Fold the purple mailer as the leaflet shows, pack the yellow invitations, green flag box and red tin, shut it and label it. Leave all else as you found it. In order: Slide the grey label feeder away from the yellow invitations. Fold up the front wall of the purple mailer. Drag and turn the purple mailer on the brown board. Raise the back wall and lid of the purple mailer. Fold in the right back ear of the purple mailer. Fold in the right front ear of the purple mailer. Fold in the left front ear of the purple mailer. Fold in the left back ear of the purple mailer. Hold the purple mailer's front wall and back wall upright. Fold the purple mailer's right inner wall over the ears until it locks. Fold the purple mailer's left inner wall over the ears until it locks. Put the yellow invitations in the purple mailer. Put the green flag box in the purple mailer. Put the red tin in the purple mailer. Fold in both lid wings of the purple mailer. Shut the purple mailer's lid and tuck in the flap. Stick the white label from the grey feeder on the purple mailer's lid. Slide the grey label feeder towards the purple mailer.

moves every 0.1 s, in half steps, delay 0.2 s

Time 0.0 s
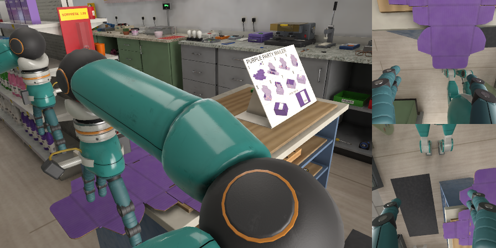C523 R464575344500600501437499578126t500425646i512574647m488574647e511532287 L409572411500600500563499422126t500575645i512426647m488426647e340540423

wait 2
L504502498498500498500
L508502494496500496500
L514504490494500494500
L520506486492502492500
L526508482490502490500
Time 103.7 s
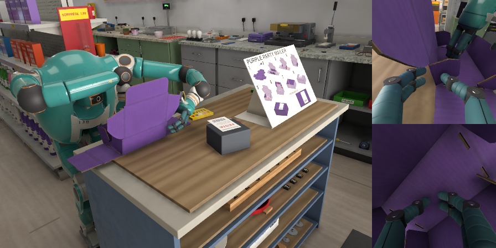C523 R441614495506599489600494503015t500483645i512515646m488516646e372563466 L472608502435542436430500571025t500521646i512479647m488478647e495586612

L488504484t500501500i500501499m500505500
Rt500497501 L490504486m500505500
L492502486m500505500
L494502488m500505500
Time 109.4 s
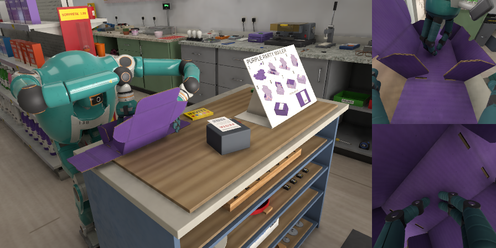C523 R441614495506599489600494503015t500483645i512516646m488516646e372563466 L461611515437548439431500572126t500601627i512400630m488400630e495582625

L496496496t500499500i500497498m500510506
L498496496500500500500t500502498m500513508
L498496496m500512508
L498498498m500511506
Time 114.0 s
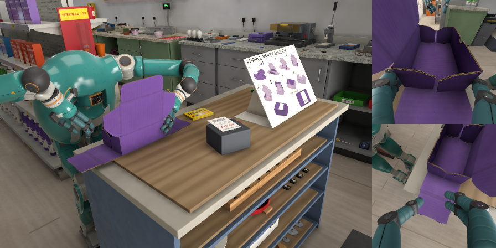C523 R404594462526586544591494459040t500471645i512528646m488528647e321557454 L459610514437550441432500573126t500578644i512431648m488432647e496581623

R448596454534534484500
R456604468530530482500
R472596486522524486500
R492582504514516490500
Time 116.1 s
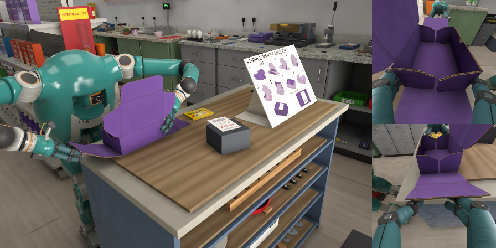C523 R398610460558558557570500428040t500471645i512529646m488528647e298566459 L459610513437550441432500573126t500578644i512431648m488432647e496580623

hold
R504502498
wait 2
Ri500499501
hold
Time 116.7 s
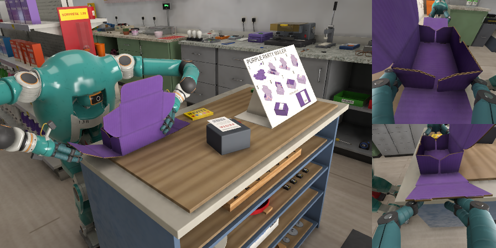C523 R399610460559557557570500428039t500471645i512528647m488528647e298566459 L459610513437550441431500573126t500578644i512431648m488432647e496580622

R504498498498498498500
R510478498494492494500
R516458498486484486500
R518454502476474474500i500499499
R518460508466466466500
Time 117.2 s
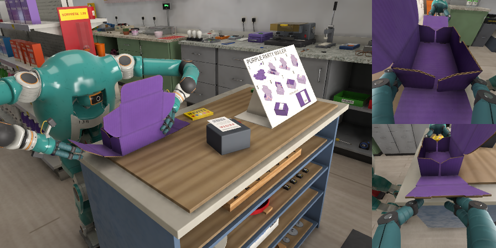C523 R400605460558557558574493433039t500471645i512527647m488528647e299566458 L459610513437550441431500573126t500577644i512431647m488431647e496580622

R520470514462462462500i500500499e508496496
R524478516462460460500e512500496
R526482516462460458500i500501500
R526484516462460460500
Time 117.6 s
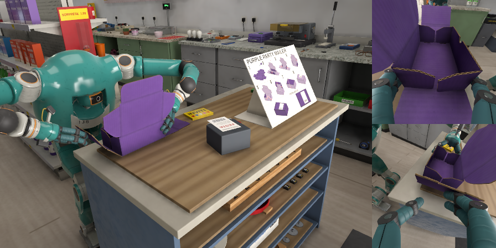C523 R404598463558558558581456462039t500471645i512526646m488528647e302565458 L458610513437550441431500573126t500577644i512431647m488431647e496581622

R528486518462460460500i500502500
R532488520462460460500
R536490520462462460500
R538492522462462460500t500503500i500499500m500497500e530512492
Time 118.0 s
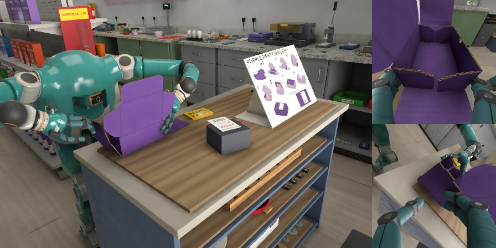C523 R410595467558557558569428503039t500471645i512527646m488528647e306569456 L458610513437550441431500573126t500577644i512430647m488431647e496581622

R538498522466466466500t500504499i500498500m500497499
R536504522472474474500t500510497i500493499m500492498
R530510520480484488500t500518494i500486497m500486496
R524512518486494502500t500520493i500484496m500484496 Lt500474507i500513503m500522503
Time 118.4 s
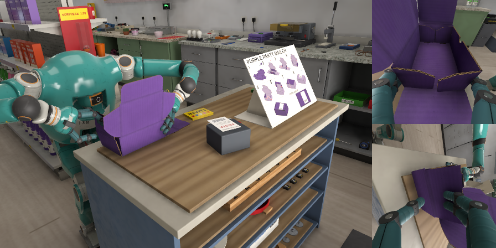C523 R418594472558558557544419538032t500475645i512525646m488525646e312572454 L458610513437550441431500573126t500577644i512430647m488431647e496581622

R520514516490500508500t500514495 Lt500491504i500504502m500507502
R518514514490500510500t500491505i500506503m500506503 L500524502t500501500i500499500m500499500
R514514512492500508500t500485507i500513505m500512505 L500518502t500502499i500498500m500498500
R510514510i500516506m500516506 L496504502t500503499i500498500m500498501
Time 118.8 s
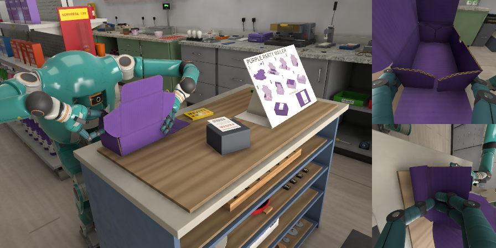C523 R422596475555564554545423545000t500493639i512509642m488510642e316572454 L459611513437551441431500573126t500578644i512429647m488430646e496581622

R506514506i500514505m500513505 L496498502
R504516506t500499500i500507502m500506502 L496494502t500501499m500498500
R502518504504500498500t500505499i500498500m500498500 L496492500i500500499m500495498
R500518502506500496500t500510497i500492498m500491497 Lt500497501i500499499
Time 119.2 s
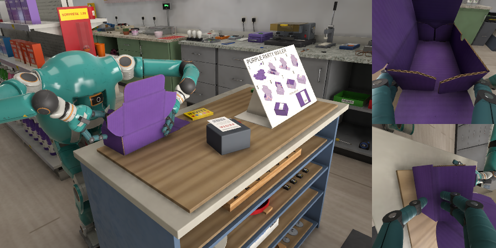C523 R423598476553567552547425547027t500478646i512522647m488522647e319572453 L458612514438552441431499572126t500584641i512423645m488427647e496581623

R496520498510500492500t500514495i500487496m500486496 L498496500t500496501
R496520496512500490500 Lt500496502
R496520498510502492500t500508497i500488497m500492498 Li500499499
R498520500506502494500t500502500i500493499m500498500 Lt500499500i500498498m500497498
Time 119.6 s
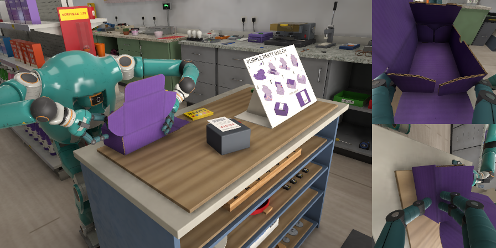C523 R423600476557559557541419542006t500491641i512516645m488511644e316576454 L458611514438551441431500572126t500581642i512421644m488423645e496580623

R500522500504500498500t500490505i500500502m500507503
R500524502i500500502e496506502 Li500498499m500498499
R502524502500500502500i500498502e498502502 Li500500501
R504522504e502502500 Lt500501500
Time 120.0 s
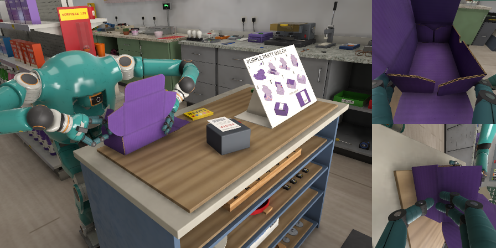C523 R422602475560554559538416539014t500486644i512521646m488514646e315578454 L457611514438551441431500573126t500581641i512420642m488420643e496580623

Ri500493501 L502502500i500501501
Ri500492500
Ri500490500
Ri500489499 Li500501500
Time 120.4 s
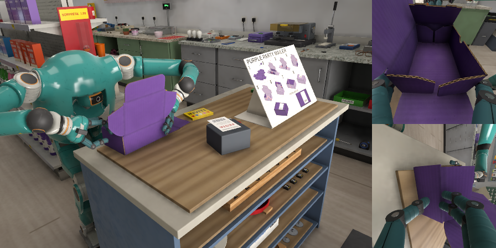C523 R422602475560554560537416538020t500483646i512523648m488517647e314578454 L458611514438552441431500572126t500582641i512419643m488420643e496580623

Ri500488499
Ri500487498 Li500501500
Ri500486497
Ri500486497 Li500501501
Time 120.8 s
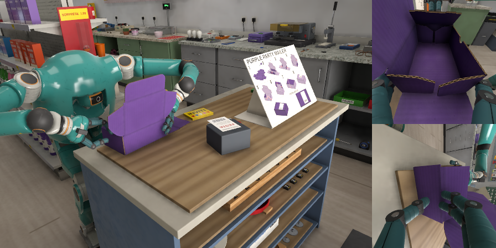C523 R422602475560554560537416538019t500483646i512522649m488516646e315578454 L458611514438552441431500572126t500582641i512420643m488420643e496580623

Ri500485496
Rt500497500i500487496m500504501
R504516504496502506500m500505501
R506516506492502510500i500487495 Lt500496503m500503502
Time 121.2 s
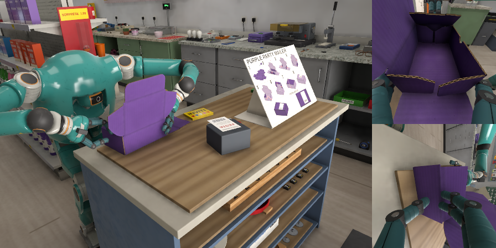C523 R423602475560554560537416538019t500482646i512521648m488516646e315578454 L458611514438551441431500572126t500582641i512420643m488420643e496580623

R508514510484500516500i500486495m500506501 Lt500495502i500505502m500505502
R512512512478500524500m500507502 Lt500487505i500512504m500511504
R514512514474502530500m500508503 Lt500479507i500519506m500517505
R516514516470502532500t500498500i500490497m500513504 Li500517506
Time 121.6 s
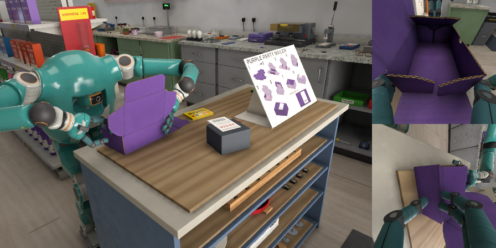C523 R423601476555564554544423546020t500480646i512520646m488514644e318574454 L458611514438552441431500572126t500579643i512422644m488425645e496580623

R518520516470500532500m500516505 Li500515506m500511504
R516526516470500532500i500493500m500520506 Lt500489505i500510505m500506503
R516532516470502530500i500495501m500523507 Lt500492504i500508504m500503502
R518540518470502530500i500497503m500526508e568472506 Lt500494503i500507503m500502501
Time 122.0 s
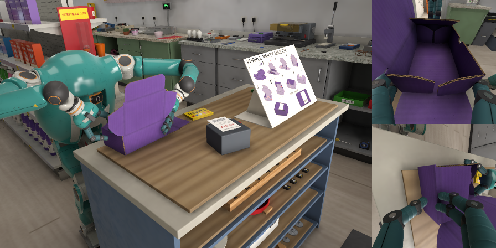C523 R424600477540583540558444559017t500478646i512515642m488509642e328566453 L458610515438552441431499573126t500578643i512424645m488428647e496580623

R516546516472502530500i500499505m500530509e568480508 Lt500495503i500506503m500501501
R514554514474502530500i500501506m500535509e566490510 Lt500496502i500505503m500500501
R504502498500500500500t500501500i500503507m500538510 L504504498t500496502
R502504496506500494500i500507510m500542510 Li500506503m500502501
